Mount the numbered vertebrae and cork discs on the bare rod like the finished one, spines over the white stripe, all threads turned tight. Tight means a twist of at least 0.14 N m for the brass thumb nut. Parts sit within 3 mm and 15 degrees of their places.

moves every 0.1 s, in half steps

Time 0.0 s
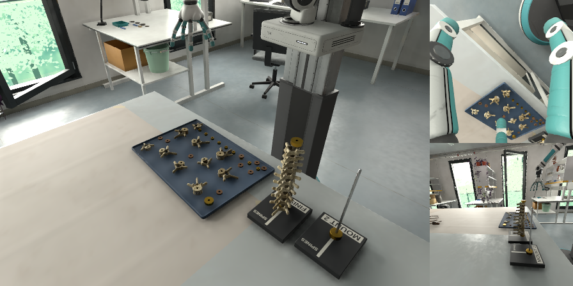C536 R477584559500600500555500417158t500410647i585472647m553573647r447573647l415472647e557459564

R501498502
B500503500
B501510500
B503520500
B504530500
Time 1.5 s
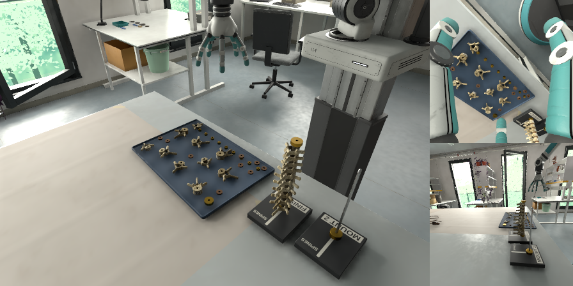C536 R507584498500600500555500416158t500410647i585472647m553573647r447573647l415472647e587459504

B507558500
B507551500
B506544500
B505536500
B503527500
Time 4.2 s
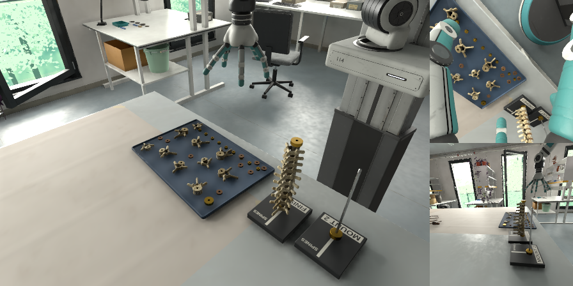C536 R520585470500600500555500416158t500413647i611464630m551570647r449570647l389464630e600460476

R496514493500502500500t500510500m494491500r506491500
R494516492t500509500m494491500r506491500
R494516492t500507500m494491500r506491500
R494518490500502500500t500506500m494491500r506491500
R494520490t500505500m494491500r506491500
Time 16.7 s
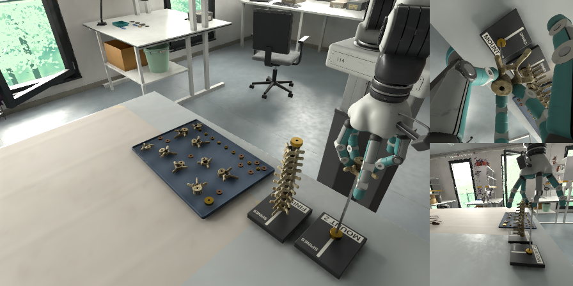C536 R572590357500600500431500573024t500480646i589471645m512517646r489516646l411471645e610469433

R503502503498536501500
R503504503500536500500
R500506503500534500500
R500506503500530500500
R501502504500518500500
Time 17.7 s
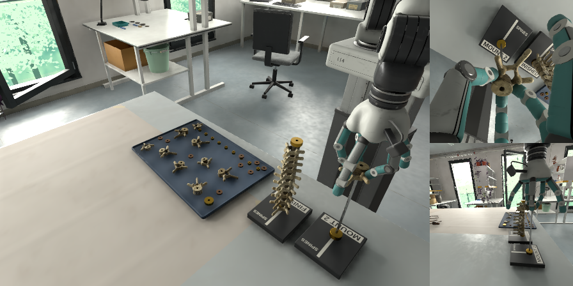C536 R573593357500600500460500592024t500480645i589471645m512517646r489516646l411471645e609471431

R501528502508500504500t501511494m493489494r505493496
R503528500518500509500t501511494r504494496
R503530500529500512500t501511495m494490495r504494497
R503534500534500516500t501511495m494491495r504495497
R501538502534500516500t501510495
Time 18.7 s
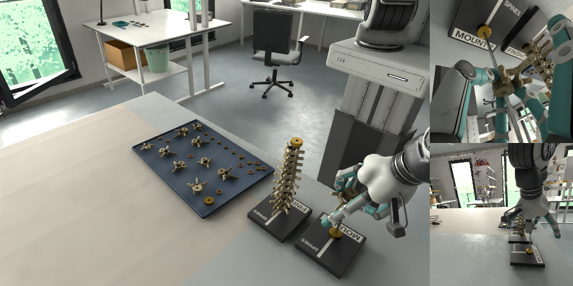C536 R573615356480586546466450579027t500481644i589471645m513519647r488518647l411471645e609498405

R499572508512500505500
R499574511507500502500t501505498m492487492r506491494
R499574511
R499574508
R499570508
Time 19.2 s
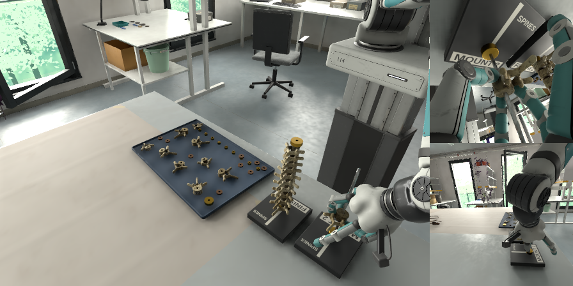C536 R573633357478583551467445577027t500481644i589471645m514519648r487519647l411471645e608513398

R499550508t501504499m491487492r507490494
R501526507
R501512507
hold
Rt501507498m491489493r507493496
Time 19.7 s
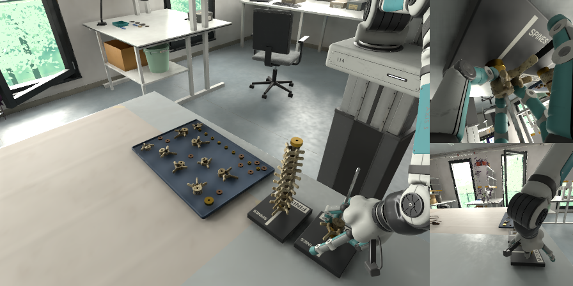C536 R572641358478583551467444576025t500479645i589471645m513516646r488515646l411471645e607518397

Rt501507498m491492494r507495497
Rt501505498m493494496r505497498
Rt500501499m498498499r502499499
Rt500499499m501500500r500500499
Rr499500500
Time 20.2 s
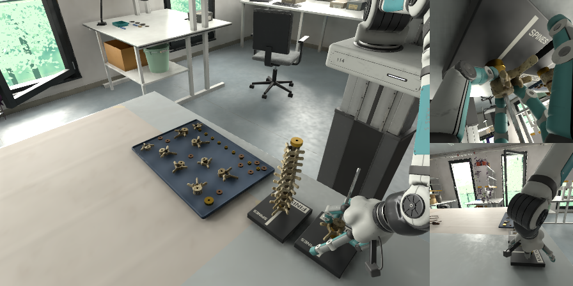C536 R572641358478583552467444576026t500479646i589471645m514517646r488516646l411471645e608518396

Rt500499500m500500499r499500500
Rt500499500m500501500r499501500
Rt500496500m501502499r498502499
Rt500491500i508497496m504507500r495507500l492497496
Rt500489501i513496492m506510500r494510501l487496492
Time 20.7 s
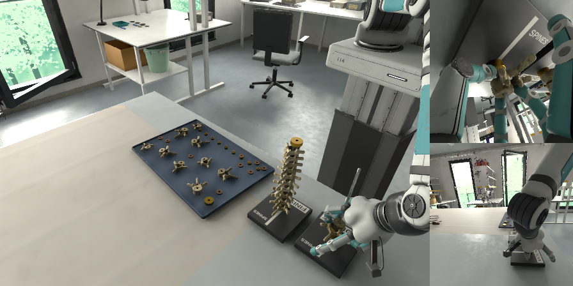C536 R573641357478583551467444576031t500476646i589471645m515519646r486518646l411471645e608518396

Rt500490501i513496492r494510501l487496492
Ri513496491l487496491
Ri509497493l491497493
R500496503i507497495l493497495
R500486503i505498496m500501500l495498496
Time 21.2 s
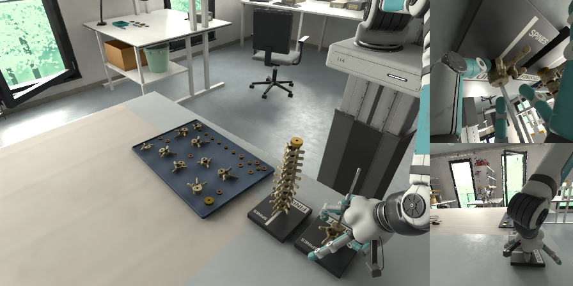C536 R572640357478583551467444576054t500464647i607465633m521528646r479528647l393465633e608518396

R501470504i504499497l496499497
R501442504i504499497l496499497
R501418502
R501406502497500500500
R501408504493500498500
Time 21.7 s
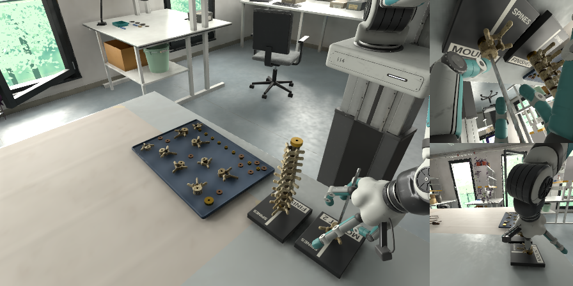C536 R573624357478584550467445577055t500464647i613463629m521529646r479528647l387463629e609506401

R500434506482500491500
R500464506473500486500
R498478507467500486500
R500480506466500484500
R500478506466500484500
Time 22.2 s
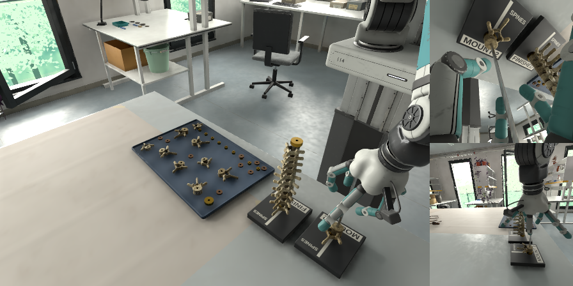C536 R573614357488595528462469587055t500464647i613463629m521529646r479528647l387463629e608488413

R498478507464502486500
R498480507464502486500
R498482507468500487500
R500488506481500493500
R500494503
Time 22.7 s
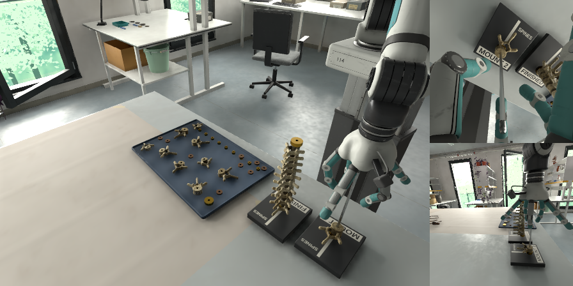C536 R572609357499600500461499592055t500464647i613463629m521529646r479528647l387463629e606477424

hold
hold
Rr500501500
Rt500492503m505506503r495507503
Rt500477505m515520505r485521505
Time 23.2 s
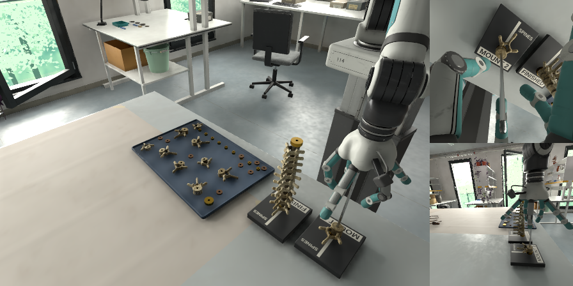C536 R572609357499600500461499592057t500463647i613463629m522529647r479530647l387463629e606477424

Rt500460503m524533503r476533503
Rt500456498m525535498r475534498
Rm519527495r481526495
Rt500482496m511516496r488516496
Rt500491497r494508497
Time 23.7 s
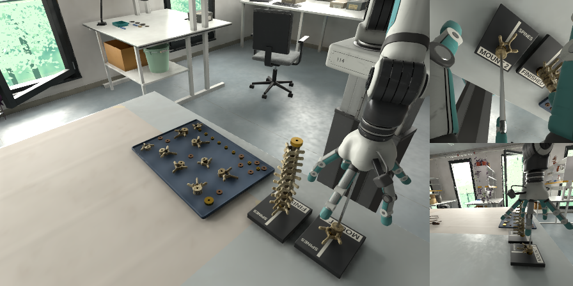C536 R572609357499600500461499592158t500412648i613463629m552571647r448571647l387463629e606477424

Rm502503499
R501496504t500503500r500500499
R501482504499500498500t500511500m498497500r502497500
R501464504t500514500m496494500r504494500
R501444504t500511500m494492500r506492500
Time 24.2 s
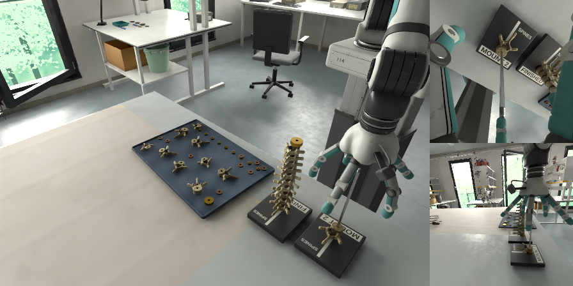C536 R572604357500600500461500592149t500421647i613463629m549568647r450568647l387463629e606475426

R503432503t500508500m494491500r507491500
R500418503500498500500t500506500m494492500r507491500
R498408504m494492500r507491500
R491428518500488500500t500504500m494492500r507491500
R481460534502474499500t500504500m494492500r507491500
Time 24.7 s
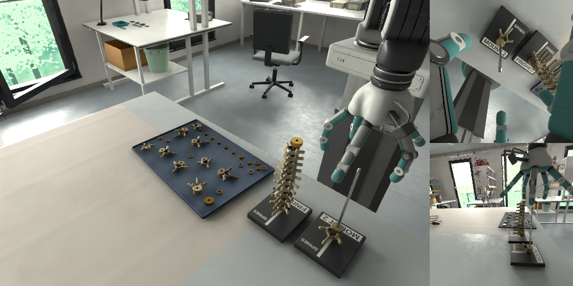C536 R571585360500600500454500589122t500429647i613463629m541556647r461555647l387463629e611467436

R475484545502468499500t500506500m494492500r507491500
R473496546500466500500t500507500m494492500r507490500
R475500547500466500500t500508500m494491500r507490500
R475498547500466500500t500508500m494491500r507490500
R473498546500466500500t500508500m493491500r507490500
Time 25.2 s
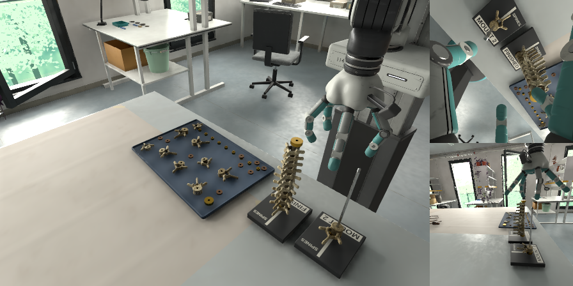C536 R564584371500600500428500570094t500440647i613463629m532544647r471541647l387463629e610464442

R473500546500466500500t500508500m493491500r507490496
R473498546500466500500t500508500m493490496r507490492
R475498547501466502500t500509499m493490491r506491488
R476498546501466502500t500510499m493490488r506491489
R476498546500466500500t500511496m494491489r506492493
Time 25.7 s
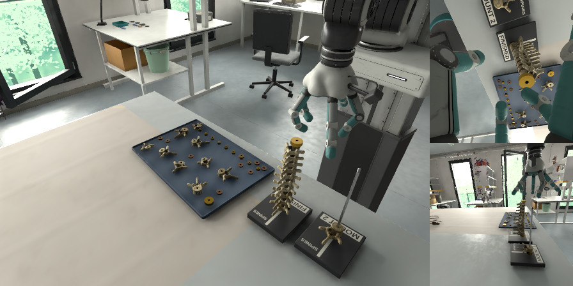C536 R557584383500600500410500543061t500453646i613463629m521529638r481526634l387463629e609462448

R473498546500466500500t500512492m494492493r506491497
R473500546500466500500t500511490m494492497r506492499
R475502545500466500500t500510490m494492499r503495500
R476506546500466500500t500510493m497495499r503496499
R475512547501466502500t500509496m497495499
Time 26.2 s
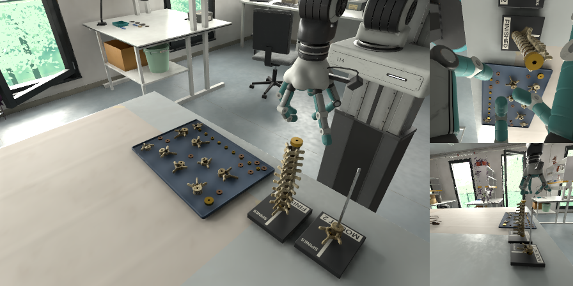C536 R550585395500600500401500512034t500470633i613463629m514519633r487518633l387463629e607461452

R473518546501466502500t500507499m498497500r502498500
R473530546500466500500t500506500
R475540547500466500500t500505500
R476548546500466500500t500502499m499499499r501499499
R476552546500466500500t500503498i498500502m498497498r502497498l502500502
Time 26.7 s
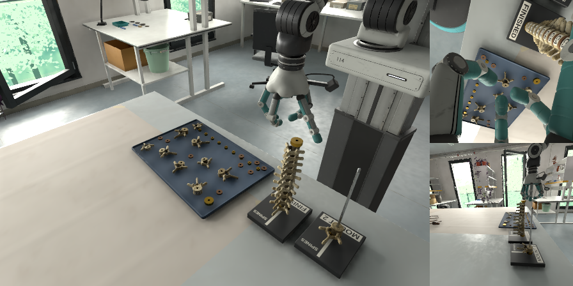C536 R543594406500600500402500483025t500478633i613463629m512516633r488516633l387463629e601463453

R475552547500466500500t500502500i499500500m499500500r500499500l501500500
R473552546500466503500t500501500m499499500r501499500
R475554545500466503500t500503499i498501501m498498499r501498499l502501501
R476554546500466500500t500501501i502500499m501501501r499501501l498500499
R475554547500466500500i501500499l499500499
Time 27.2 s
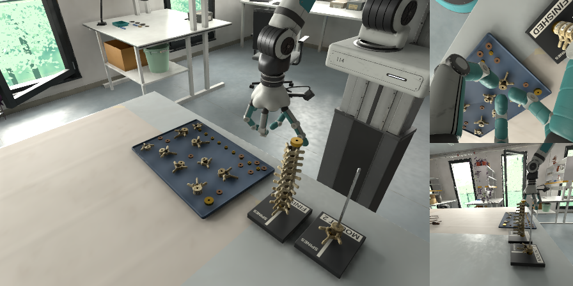C536 R536610417500600500412500452020t500481631i611464630m510514632r490514632l389464630e591468452

R473554546500466500500i502499499m501502501r499502501l498499499
R475554545500466500500
R475552545501466502500
R476552546501466502500
R476554546498466501500
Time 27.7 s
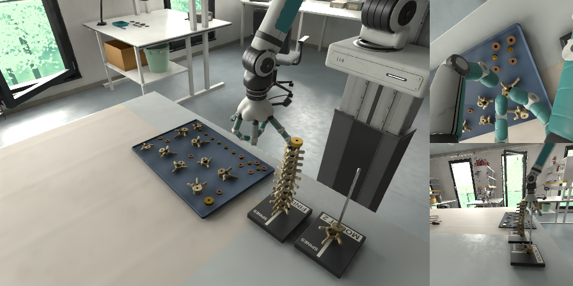C536 R528626430501600500435501424023t500481633i613463629m511516633r489516633l387463629e578476453

R476552543498468501500
R477548541501470502500
R480540535501474502500
R485534528500478500500
R488526523500482500500
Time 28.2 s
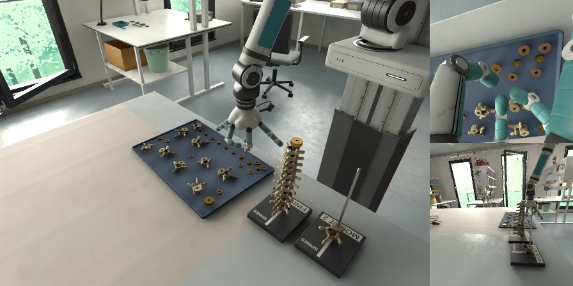C536 R522637439500600500454500411023t500481633i613463629m511516633r489516633l387463629e568485455

R493520519500488500500
R496510511500494500500
hold
hold
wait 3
R502498499
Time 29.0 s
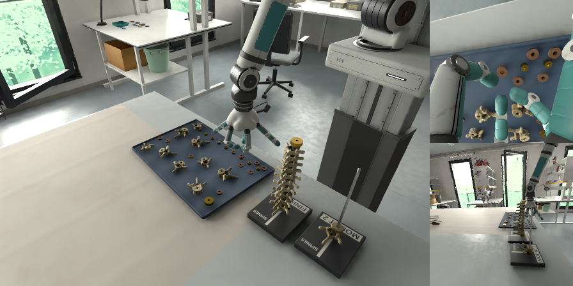C536 R521640441501600500459500409023t500481633i613463629m511516633r489516633l387463629e566487456

hold
hold
hold
R501518502
R501536502
R503540500
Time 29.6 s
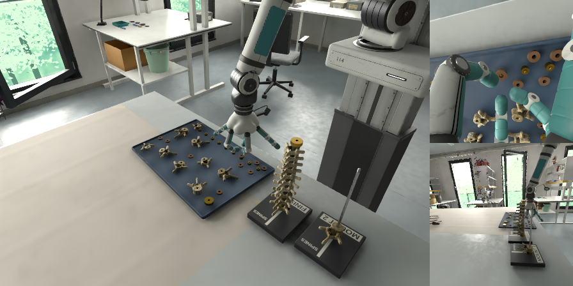C536 R521644441501600500459500409023t500481633i613463629m511516633r489516633l387463629e564490455

R501532502
R501526502500500503500
R501522502
R503512500
hold
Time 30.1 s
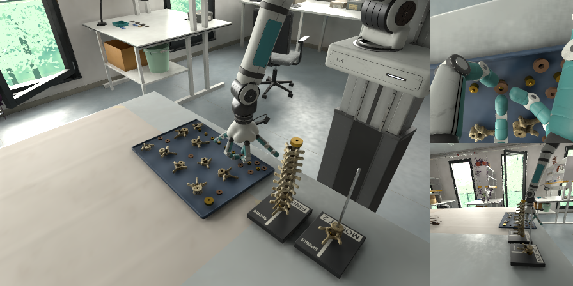C536 R521651441500600500459500409023t500481633i613463629m511516633r489516633l387463629e561496454

R501498502
Rt500502500m499498500r501498500
Rt500506500m497496500r503496500
Rm497496500r503496500
Rt500505500m497496500r503496500
Rt500506500m497495500r503496500
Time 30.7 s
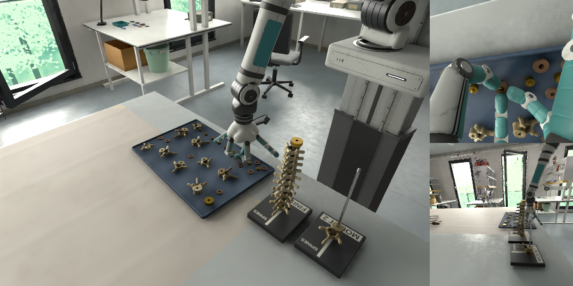C536 R521651441500600500459500409014t500486633i613463629m509512633r491512633l387463629e561495454

Rt500501499m500499499r501499499
Rt500503497i498501501m498498497r502498497l502501501
Rt500503496i496502504m498497496r502497496l504502504
Rt500504497i494502505m497497497l506502505
Rt500505497i494502505r503496497l506502505
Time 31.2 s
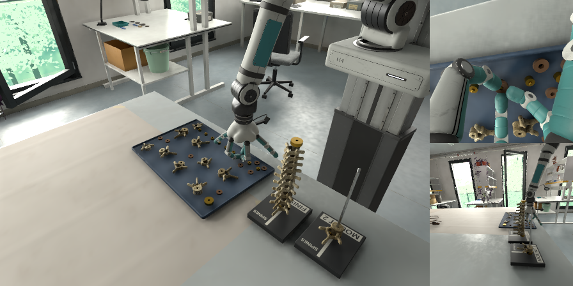C536 R521651441500600500459500409013t500487633i610464632m509512633r491512633l390464632e561495454

Ri494502505m497496497l506502505
R501494502i494502505l506502505
R501488502i494502504l506502504
R501484502i494502504l506502504
R501480502t500505496i494502504l506502504
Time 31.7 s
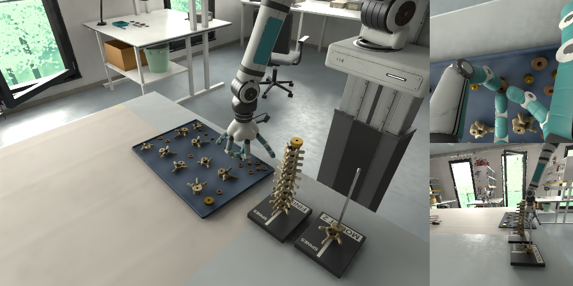C536 R521649441500600500459500409013t500487633i601467639m509512633r491512633l399467639e562494454

R501476502i493502504l507502504
R501474502
R501484502i494502503l506502503
Ri495502503l505502503
hold
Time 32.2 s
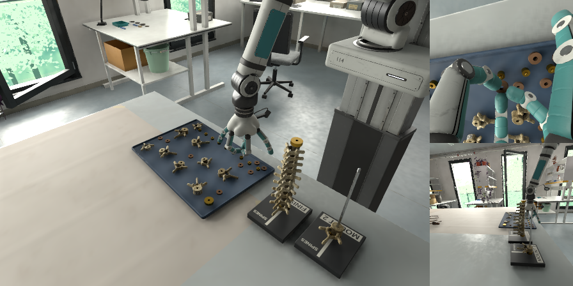C536 R521645441500600500459500409013t500487633i593470643m509512633r491512633l407470643e564491455

hold
R506482492
R513462481
R519448473
R524438467
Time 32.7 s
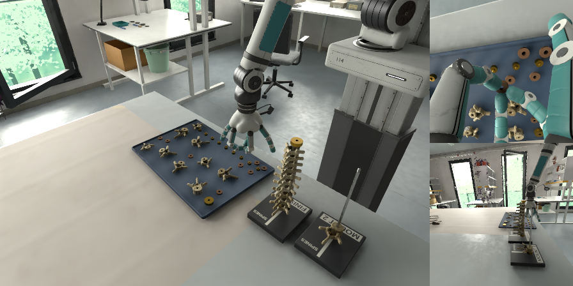C536 R523638437499600500459500409013t500487633i590471645m509512633r491512633l410471645e568486454

R528430456
R531422450499498498500
R536420446
R536418444500498500500
R536420444
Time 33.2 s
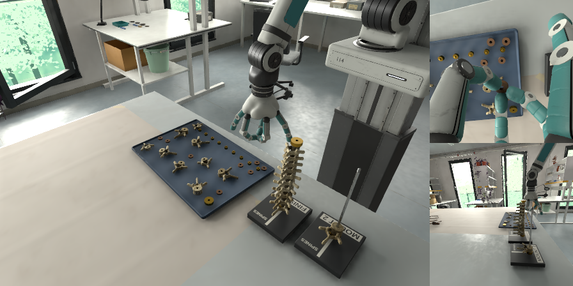C536 R531620425500600500460500408013t500487633i590471645m509512633r491512633l410471645e585472452

R535420445
R535420445499498498500
R535420445i499500500m496497497l501500500
R535420445499498498500
R536424441
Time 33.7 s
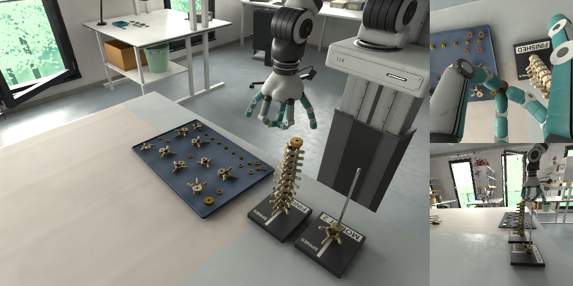C536 R542596407499600500462500408013t500487633i589471645m509512633r491512633l411471645e600463453

R543438433
R548454426500498500500
R550476419
R553494414499498498500
R553502414499498498500
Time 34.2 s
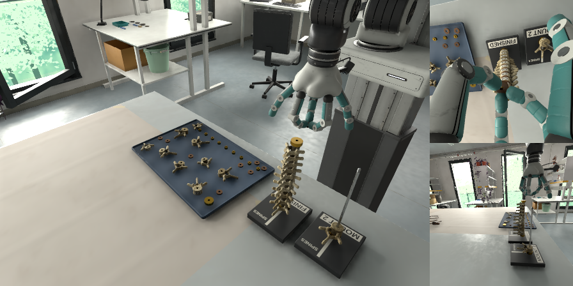C536 R553586388499600500463500407013t500487633i589471645m509512633r491512633l411471645e607463448

R553504414499498498500
R552504419499498498500
R548504426
R541502437497498500500
R534502448
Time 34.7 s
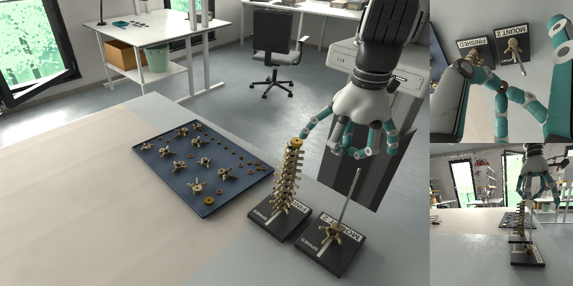C536 R568588363500600500464500407013t500487633i589471645m509512633r491512633l411471645e609467437

R528500461500498500500
R519500473
R510498487
hold
R500498503497500500500
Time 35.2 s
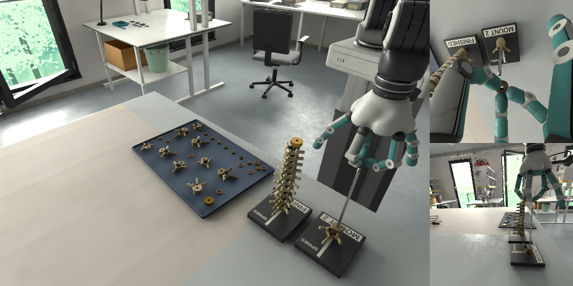C536 R572588356500600501465501406013t500487633i589471645m509512633r491512633l411471645e610469433

hold
hold
hold
Rr504497497
R501498504
hold
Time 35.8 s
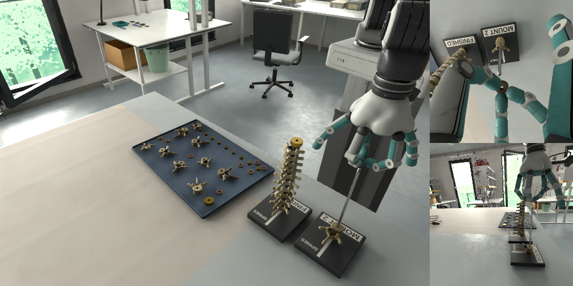C536 R572588356500600500465500406013t500487633i589471645m509512633r491512633l411471645e610469433

hold
R504508507
R506518510500498500500
R505520509500488500500
R501514504500476500500
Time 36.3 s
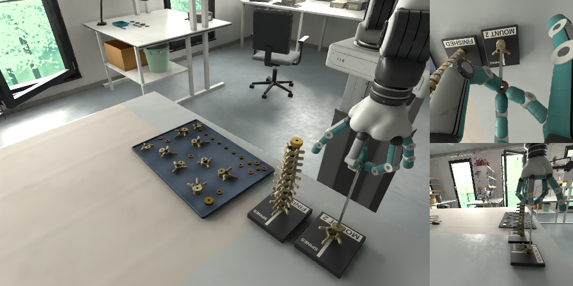C536 R573592357500600500471500404013t500487633i589471645m509512633r491512633l411471645e610470432

R500508503500456500500
R500504503500440500500
R500504503500434500500
R500504503500432500500
R500504503500436500500
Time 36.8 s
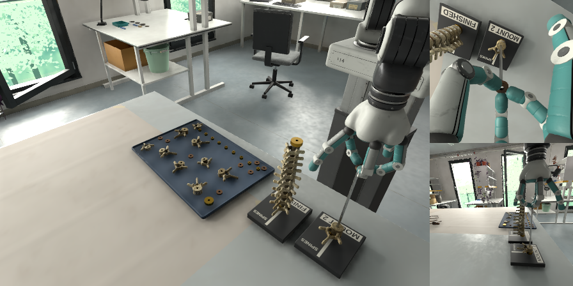C536 R572594357500600500527500404013t500487633i589471645m509512633r491513633l411471645e609471431

R501504504500444500500
R501504504500466500500
Rt500503498m495496496r504496496
hold
hold
